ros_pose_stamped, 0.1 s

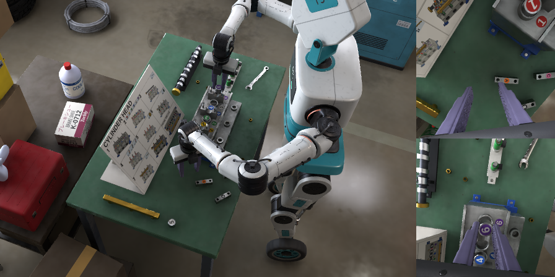R 403 -144 961, -1 -1 -100, -97 26 1, 26. L 485 246 921, 0 -1 -100, -88 -47 0, 50. Base. Camera 401 1168 2517, 1 -56 -83, -100 -8 4
right_pose: {position: {x: 0.4030, y: -0.1440, z: 0.9606}, orientation: {x: 0.608, y: -0.794, z: 0.001, w: 0.006}}
right_gripper: {position: 0.0260}
left_pose: {position: {x: 0.4850, y: 0.2463, z: 0.9210}, orientation: {x: 0.857, y: -0.515, z: 0.001, w: 0.004}}
left_gripper: {position: 0.0502}
base: {forward: 0.0000, left: 0.0000, turn_left: 0.000}

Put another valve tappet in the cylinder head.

right_pose: {position: {x: 0.4029, y: -0.1440, z: 0.9536}, orientation: {x: 0.608, y: -0.794, z: 0.002, w: 0.004}}
right_gripper: {position: 0.0000}
left_pose: {position: {x: 0.4849, y: 0.2463, z: 0.9213}, orientation: {x: 0.857, y: -0.515, z: 0.001, w: 0.003}}
base: {forward: 0.0000, left: 0.0000, turn_left: 0.001}
